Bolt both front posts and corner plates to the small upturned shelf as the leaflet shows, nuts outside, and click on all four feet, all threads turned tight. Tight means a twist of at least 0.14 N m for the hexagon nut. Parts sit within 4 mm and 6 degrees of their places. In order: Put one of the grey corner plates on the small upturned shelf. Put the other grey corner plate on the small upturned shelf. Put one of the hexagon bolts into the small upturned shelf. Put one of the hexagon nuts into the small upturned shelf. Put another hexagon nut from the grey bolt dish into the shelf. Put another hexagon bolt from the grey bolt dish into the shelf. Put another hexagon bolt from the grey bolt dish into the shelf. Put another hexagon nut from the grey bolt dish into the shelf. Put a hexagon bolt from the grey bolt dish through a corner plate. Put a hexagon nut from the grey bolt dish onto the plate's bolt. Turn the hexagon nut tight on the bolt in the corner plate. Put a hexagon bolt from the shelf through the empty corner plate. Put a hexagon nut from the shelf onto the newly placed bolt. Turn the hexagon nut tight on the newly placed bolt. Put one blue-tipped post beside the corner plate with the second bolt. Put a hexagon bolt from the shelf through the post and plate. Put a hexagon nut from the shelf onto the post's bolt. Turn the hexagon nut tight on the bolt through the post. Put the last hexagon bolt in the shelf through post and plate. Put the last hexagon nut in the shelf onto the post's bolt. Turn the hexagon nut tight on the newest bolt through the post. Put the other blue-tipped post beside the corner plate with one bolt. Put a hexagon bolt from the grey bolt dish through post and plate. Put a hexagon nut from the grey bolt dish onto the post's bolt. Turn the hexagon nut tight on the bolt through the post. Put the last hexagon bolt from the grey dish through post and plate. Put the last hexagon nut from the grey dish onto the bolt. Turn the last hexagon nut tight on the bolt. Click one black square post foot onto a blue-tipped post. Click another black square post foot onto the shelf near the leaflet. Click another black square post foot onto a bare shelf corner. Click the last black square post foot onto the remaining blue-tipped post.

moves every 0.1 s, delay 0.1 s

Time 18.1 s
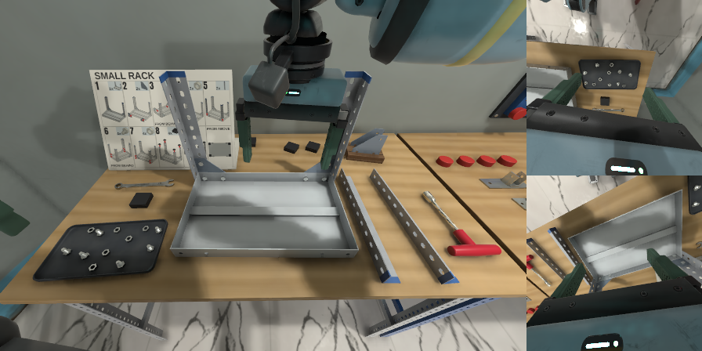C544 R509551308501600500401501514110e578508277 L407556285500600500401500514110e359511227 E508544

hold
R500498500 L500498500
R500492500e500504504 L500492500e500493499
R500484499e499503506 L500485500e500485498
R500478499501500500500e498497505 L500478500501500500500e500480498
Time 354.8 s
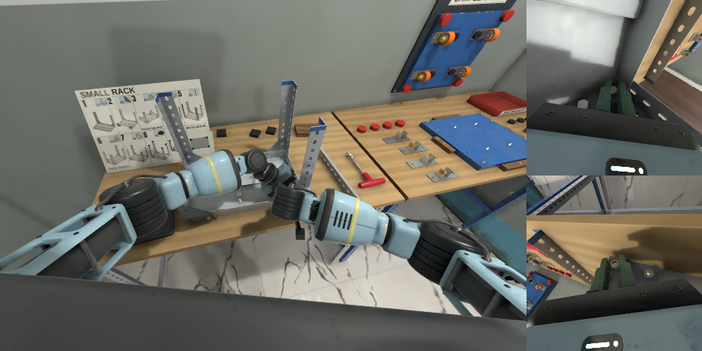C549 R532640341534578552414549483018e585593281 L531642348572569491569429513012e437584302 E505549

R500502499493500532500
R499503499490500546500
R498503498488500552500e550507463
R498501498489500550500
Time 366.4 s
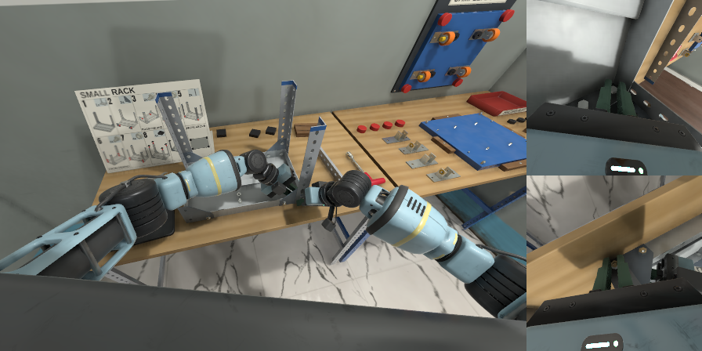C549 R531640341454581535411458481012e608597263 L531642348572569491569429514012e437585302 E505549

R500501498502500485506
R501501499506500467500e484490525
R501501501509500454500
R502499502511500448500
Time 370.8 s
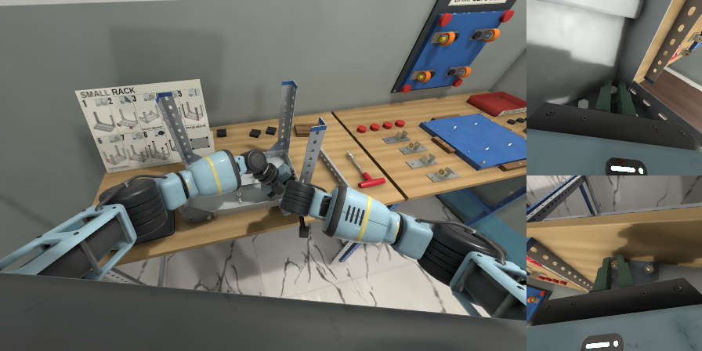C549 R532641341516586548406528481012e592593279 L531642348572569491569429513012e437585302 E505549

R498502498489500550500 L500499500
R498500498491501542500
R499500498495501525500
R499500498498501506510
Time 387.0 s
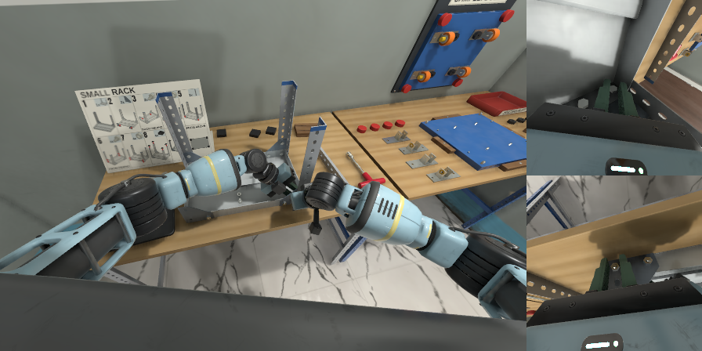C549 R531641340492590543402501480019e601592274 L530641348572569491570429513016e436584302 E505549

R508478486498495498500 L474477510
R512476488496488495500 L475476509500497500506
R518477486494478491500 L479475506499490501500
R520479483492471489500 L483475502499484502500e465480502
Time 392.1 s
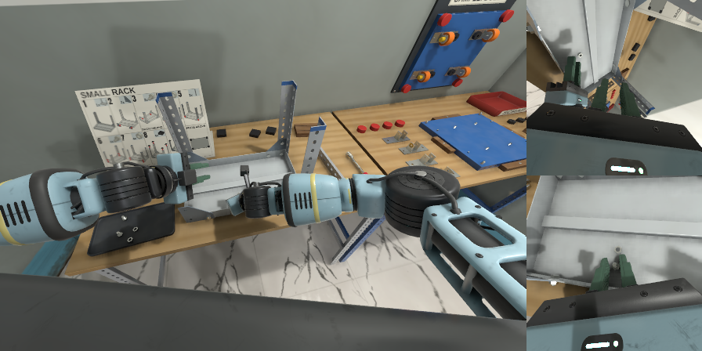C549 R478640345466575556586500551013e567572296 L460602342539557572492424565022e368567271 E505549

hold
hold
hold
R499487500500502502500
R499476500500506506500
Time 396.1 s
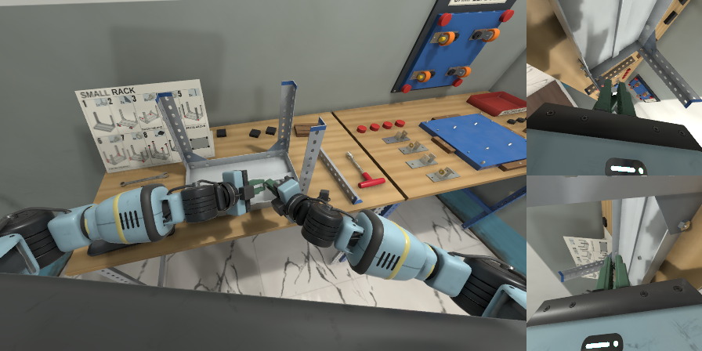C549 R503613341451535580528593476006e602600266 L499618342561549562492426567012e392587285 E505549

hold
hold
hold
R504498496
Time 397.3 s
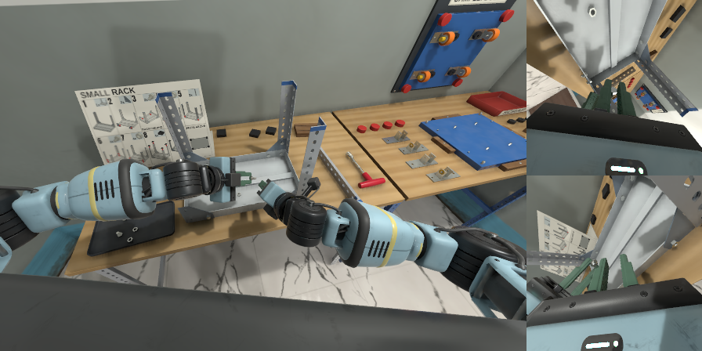C549 R499615339465550579572568489022e596592277 L487612345554564554504434575012e386575288 E505549

R463523523501490469500 L463464485496516506500
R465525521500489470500 L466464482501519502500
R470526519499489472500 L470467483504520499500
R477526515498489474500 L472471486505518497500
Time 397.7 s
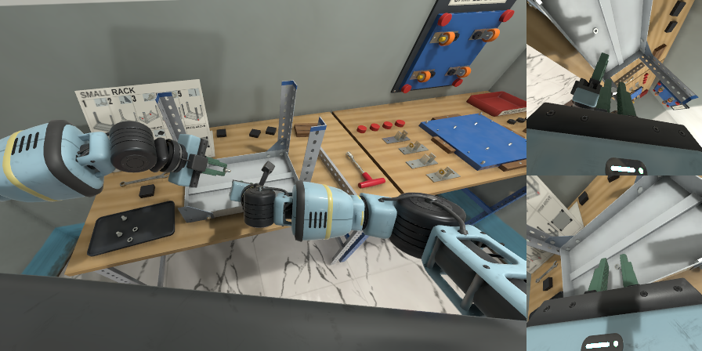C549 R484626349479562576596529503022e574583291 L471597339559571539526438574012e373557282 E505549

R485525510498490477500 L471473488506516496500
R492518505498492484500 L470474490507514495500
R497508501499496493500 L468475492507511495500
L475481495506508496500
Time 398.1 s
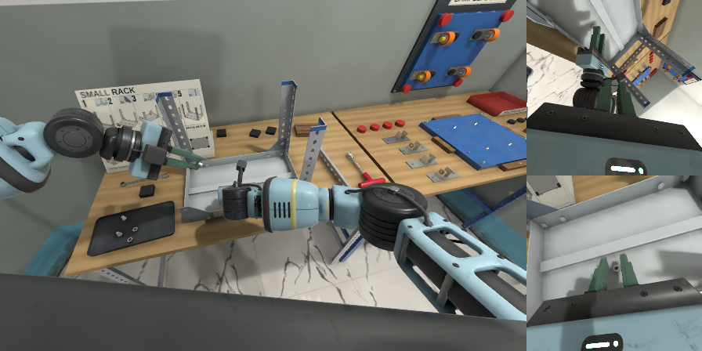C549 R478634353488568572599500516022e558579293 L459585334571563530537430561012e363552268 E505549

L488491497
R500501500500500500500
hold
R500500500
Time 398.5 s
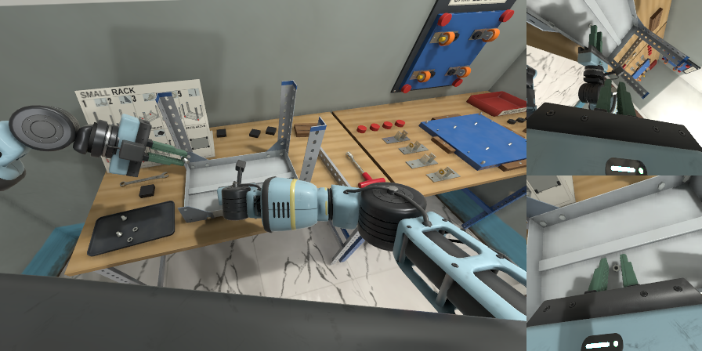C549 R478635352488568572599500516022e557579293 L453581333574560529538426556012e360550261 E505549

hold
hold
L500501500
hold
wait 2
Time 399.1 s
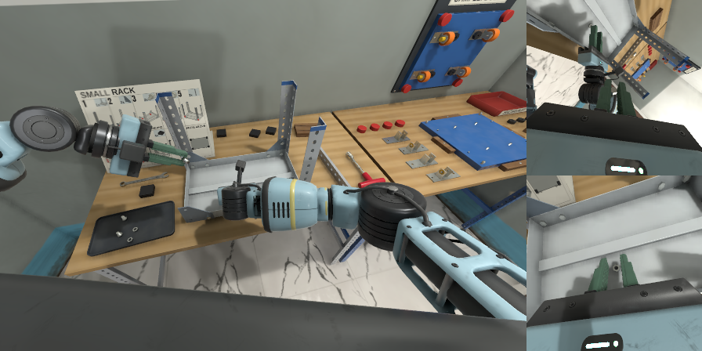C549 R478635353488568572599500516022e557579293 L454582333574561529538426556012e360550261 E505549

R499508500
R499516500
R499517499
R499513499
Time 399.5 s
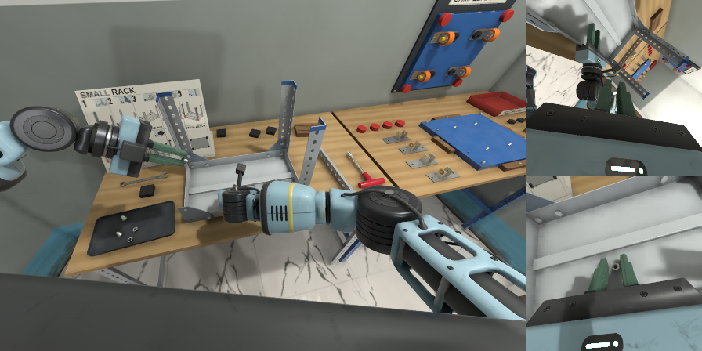C549 R478639353489568572599500516022e556581293 L454582333574561529538427556012e360550261 E505549

R500507500
hold
hold
R500500500500500500478
hold
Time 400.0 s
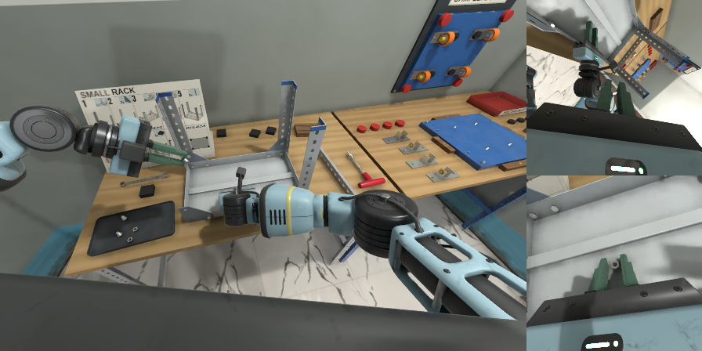C549 R477641353488568572599500516022e555582292 L454582333574561529538427556012e360550261 E505549

hold
hold
hold
hold
R501488504504500499500
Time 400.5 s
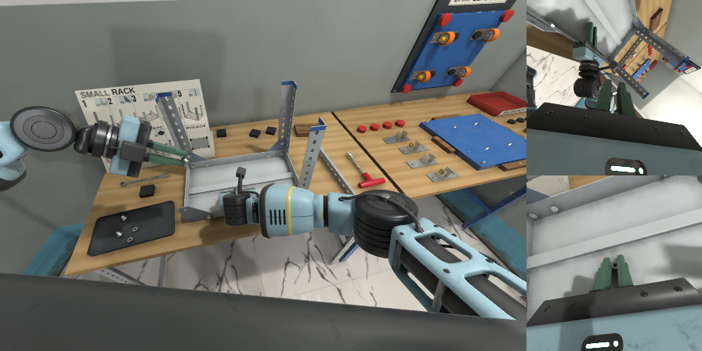C549 R477641353488568572599500516012e555582292 L454582333574561529538427556012e360550261 E505549

R502475508509501498500
R506470514517503497500
R509472516524505496500 L502502501500500502500
R512473510528506496500 L515512505498501511500e512498526
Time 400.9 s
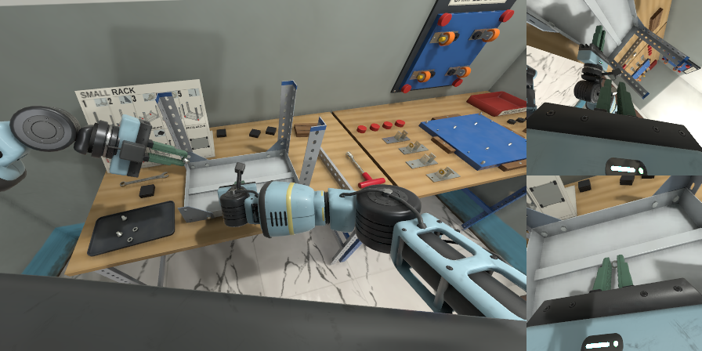C549 R479632357493554584599494512012e556580293 L454582333574561529538427556012e360550261 E505549

R515472502529506496500 L530522511497502521500e527497550
R520473491529506498500 L538527516497505527500e541496564
R523473481529506502500 L540527517497509527500
R524480473524506514500 L541529516495511523500
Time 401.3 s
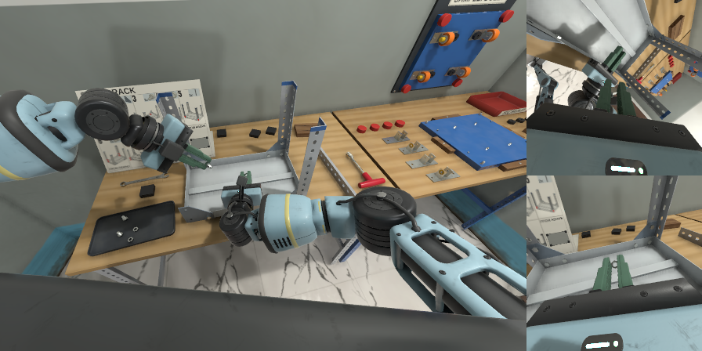C549 R486620356503515599599488499012e555581292 L466591338553582522562444556012e370550279 E505549

R522483471519504528500e516515494 L542526515495511518500
R521488470514502536500e520517492 L544526515496512511500
R520491470511499539500e522519489 L545526515496513505500
R520493471508498540500e526523484 L547524514496513499500
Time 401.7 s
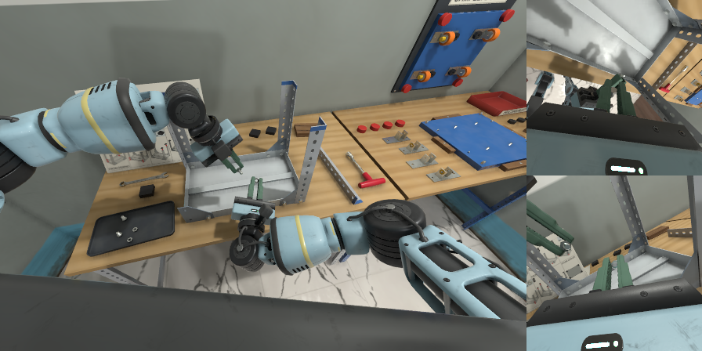C549 R496613343507492599595530496012e562587289 L484603344536593508582465546012e395550300 E505549

R521495471506497540500e530533473 L548522514498514493500
R521497471503496540500e532536467 L550523513499514487500
R521498472501495540500e531534463 L550520511500515482500
R521500475499496540500e529526466 L546518509501514480500
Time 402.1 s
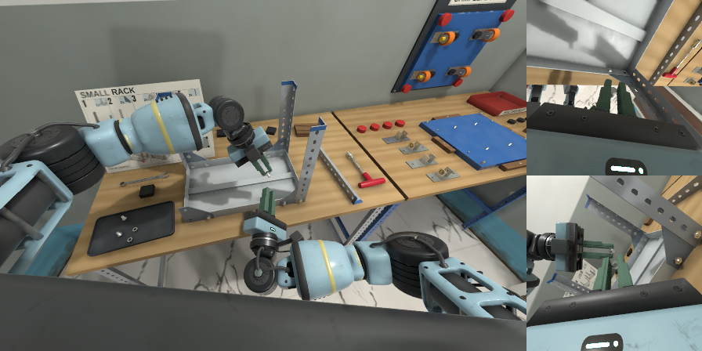C549 R505611331508490599561579503012e574600279 L505613350547588496585456529012e415558308 E505549

R521502477496497540500e527518471 L539514507502512481500
R520502480493497540500e525512476 L524508505502507488500
R519503483491498539500e524509477 L508503502501502495500
R518505487489500539500e523507477
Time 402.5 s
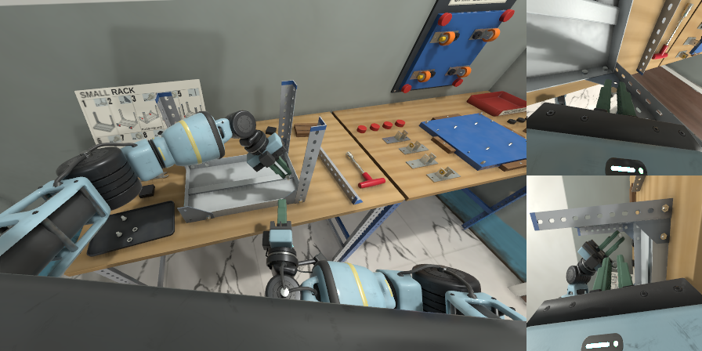C549 R513611321506502600506600498012e586608266 L519618352563577489578439516012e427569307 E505549

R517506491487501538500e521505478
R517507495486503537500e520503480
R517507499484505537500e518502482
R516508504482507536500e515501484
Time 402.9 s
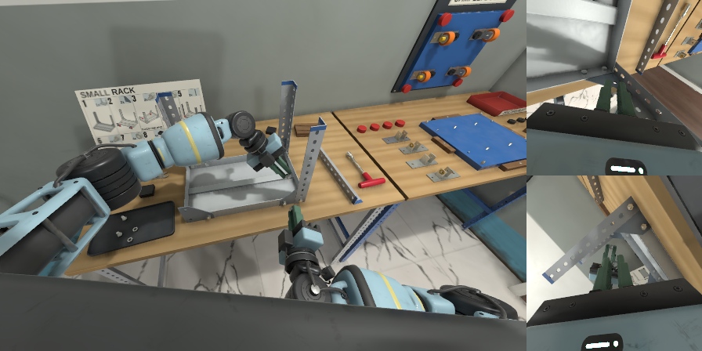C549 R521614318502524597451585480012e596611257 L519618352564576489577438516012e427570307 E505549

R514509507481508534500e512501487
R513508510482510531500e508500492
R512508513482511528500
R510507517482510525500
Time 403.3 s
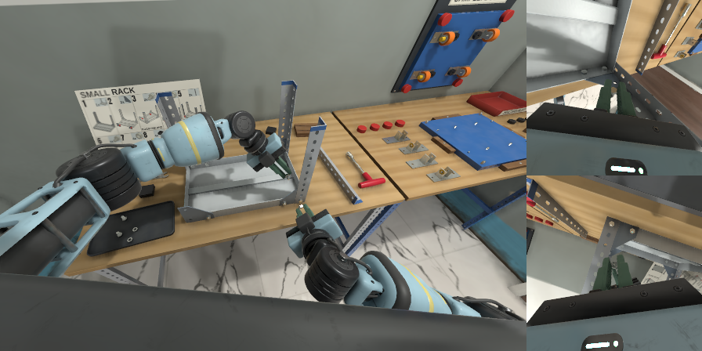C549 R527617321495549587415544471012e601611251 L519618352563576489577438516012e427570307 E505549

R509507519482510522500
R509508524481510519500
R508508526481508516500
R505504518487505510500
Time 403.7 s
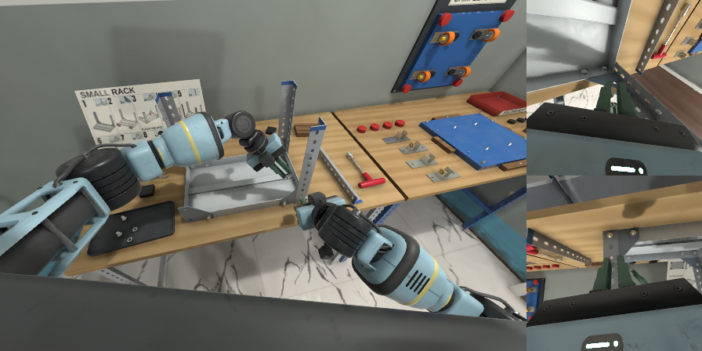C549 R531620331489569572403507478012e600611253 L519618352563576489577438516012e427570307 E505549

hold
R500500500
hold
hold
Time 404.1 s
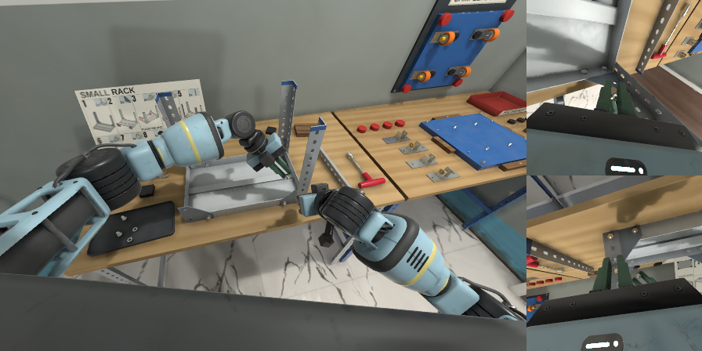C549 R532621334486573567402500480012e599610256 L519618352563576489577438516012e427570307 E505549

hold
hold
L501499501
hold
hold
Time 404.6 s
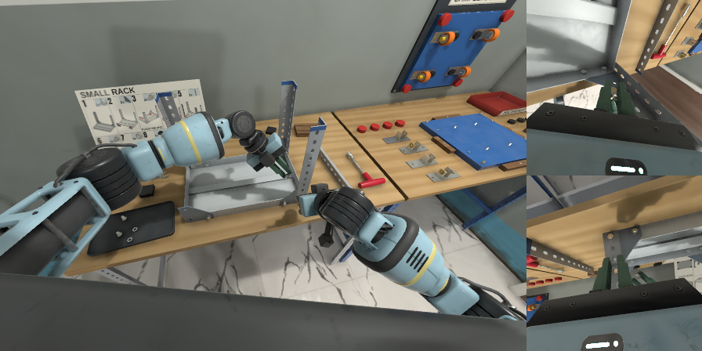C549 R532621334486573567402500480012e599610256 L519618353564576489577438516012e427570307 E505549

hold
Re507493504
Re514484511
Re518478514
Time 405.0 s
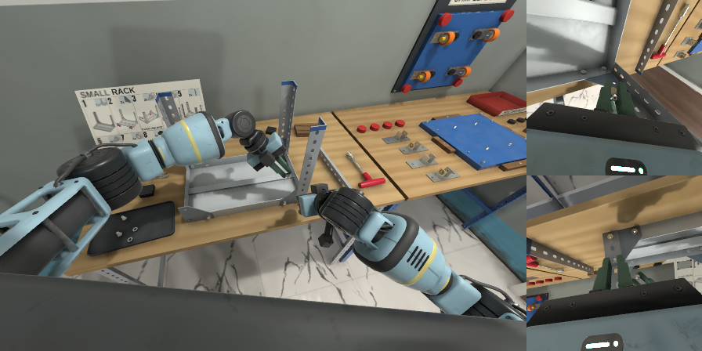C549 R532621334486573567402500480012e600609256 L519618353564576489577438516012e427570308 E505549

Re518477515
Re516476515
R501500500e514476514
Re511479512
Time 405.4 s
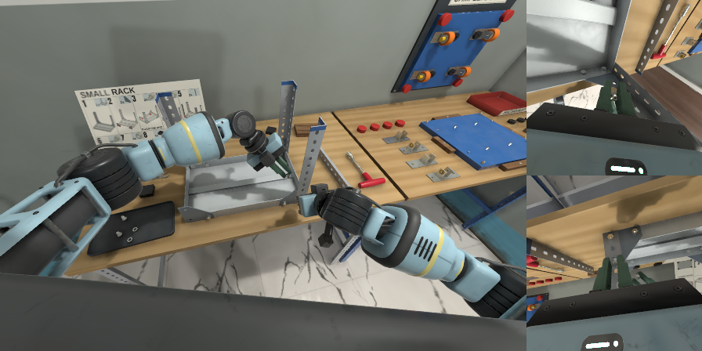C549 R532621334486573567402500480012e607599263 L519618353563576489577438516012e427570307 E505549

hold
hold
hold
hold
hold
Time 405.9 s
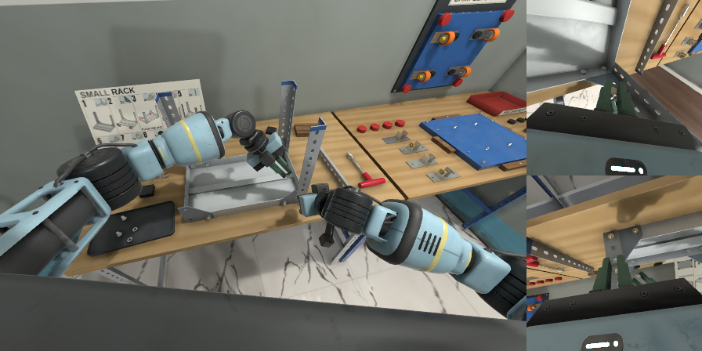C549 R532621334486573567402500480012e610594266 L519618353563576489577438516012e427570307 E505549

R499501502499500504500 L507508501
R498502504499500508500 L514515501
R498503505498500509500 L518519501
R498503504498500508500 L518517502
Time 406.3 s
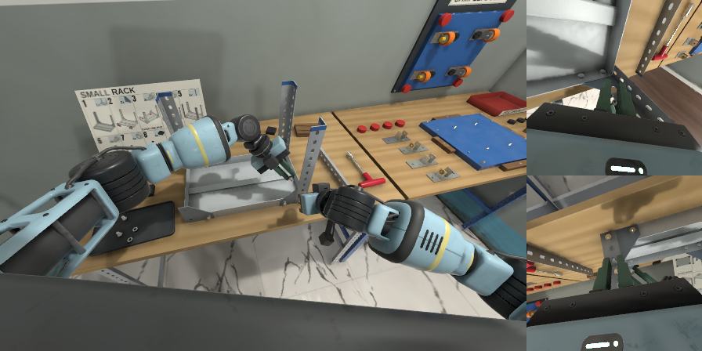C549 R532622335481573566402493480012e610594264 L523622353564576489577438516012e431571307 E505549

R498501503499500505500 L516516501
L513514500500499500500
R500500500 L508508497
L504503494
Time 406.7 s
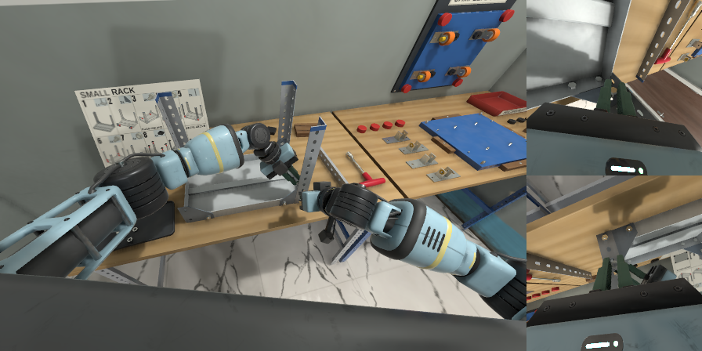C549 R531622336476573565403486480012e611595263 L529628353564576489577438517012e439574306 E505549

L501500495
hold
hold
hold
L501499499
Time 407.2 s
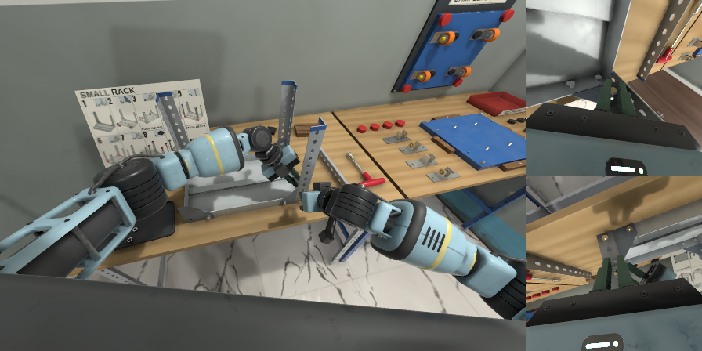C549 R531622336477573565403486480012e611595263 L530628351564576489577438517012e439575306 E505549

hold
L501499499
hold
hold
hold
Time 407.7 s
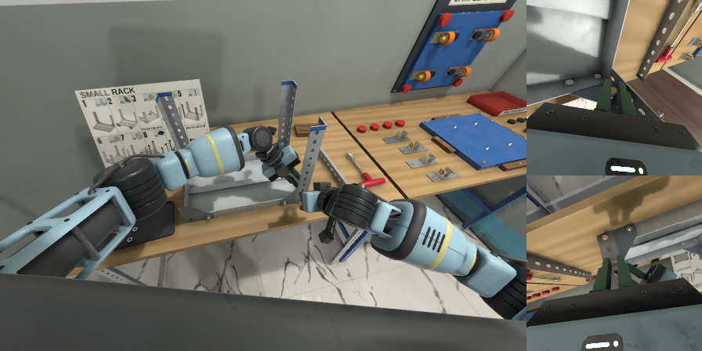C549 R531622336477573565403486480012e611595263 L530628351564576489577438517012e439575306 E505549

L500500499
L501500497
L502500495
L502500494
L501500493
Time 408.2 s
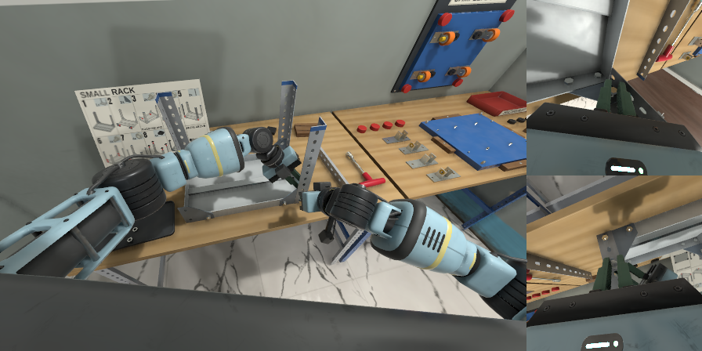C549 R531622336477573565403486480012e611595263 L531628350564576489577438517012e438575306 E505549

L501500493e496497501
hold
hold
L500500500
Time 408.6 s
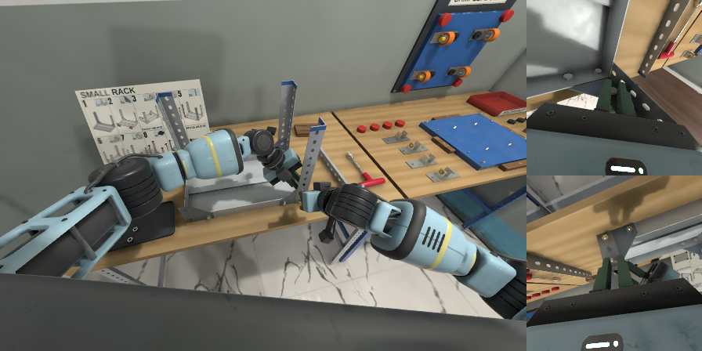C549 R531622336477573565403486480012e611595263 L531628348564576489577438517012e436575306 E505549

hold
R501501500
R503507502501500496500
R504512504502500492500
R502510505502500493500
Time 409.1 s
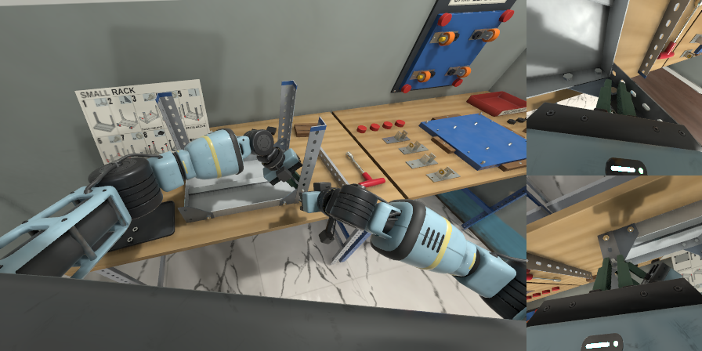C549 R532623336478573565403489480012e611595263 L531628348564576489577438517012e436575306 E505549

R500505506
R500502506
R499502506
R499501506
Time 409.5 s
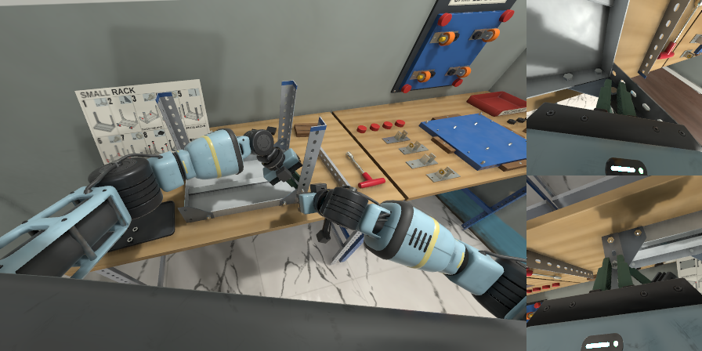C549 R532626339483573566402495480012e609596264 L531628348564576489577438517012e436575306 E505549

R499500505499500501500
R500500504499501506500e504497499
R500500502498501511500
R501500502498501513500
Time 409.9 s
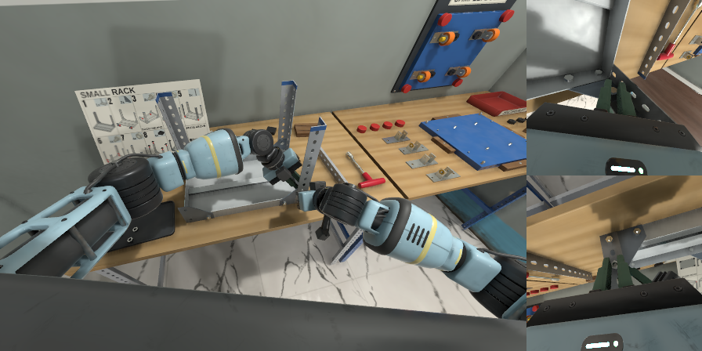C549 R531627340480573565402491480012e609595265 L531628348564577490577438517012e436575306 E505549

R500501501497501514500
R500500502497501514500
R500500502498500513500
R500500502499500508500
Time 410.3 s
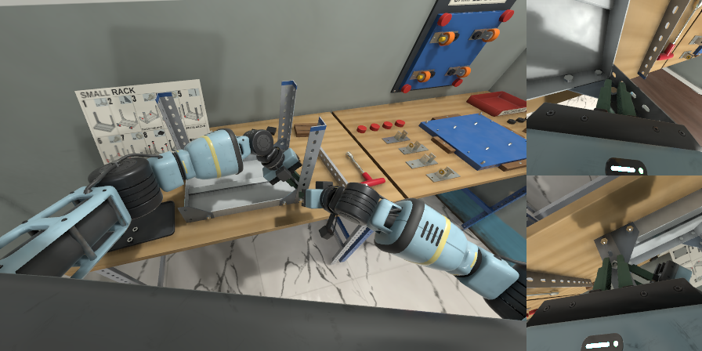C549 R531627340465570562406471481012e613595260 L531628348564577490577438517012e436575306 E505549

hold
R500500502500501500500
hold
R501500501
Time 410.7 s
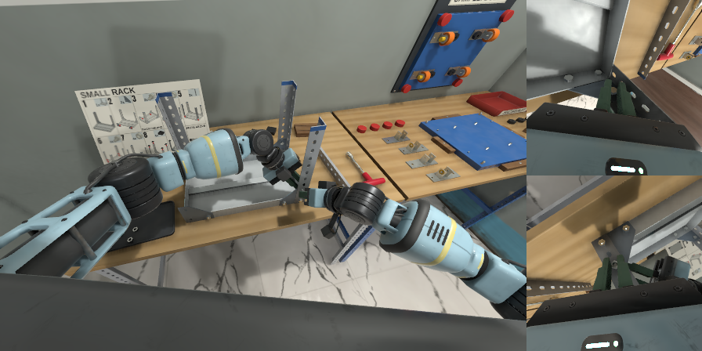C549 R531627340460568561409464481012e614595259 L531628348563577490577438517012e436575306 E505549

R501500500
R501500498
R501501497
R501501497
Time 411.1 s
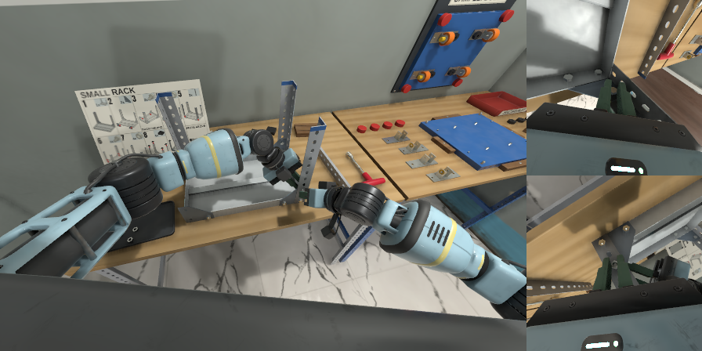C549 R531626340461568561409464481012e614596259 L531628348564577490577438517012e436575306 E505549

R501501497
hold
hold
R501500499
R501500501499500500510
